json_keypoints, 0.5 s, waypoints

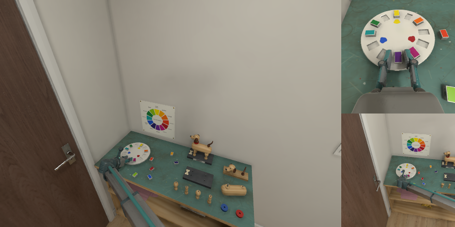R 641 808 35, 84 -1 -54, -1 -100 1, 31. Base. Camera 38 205 894, 79 34 -51, 39 -92 0
{"arm": {"points": [539.8, 809.5, 100.1, 640.9, 833.4, 34.7, 640.2, 782.2, 35.1]}, "base": [0.0, 0.0, 0.000]}

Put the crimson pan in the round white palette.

{"arm": {"points": [540.0, 765.4, 140.9, 643.3, 785.8, 76.7, 637.9, 729.8, 74.9]}, "base": [-0.1, 0.0, 0.000]}
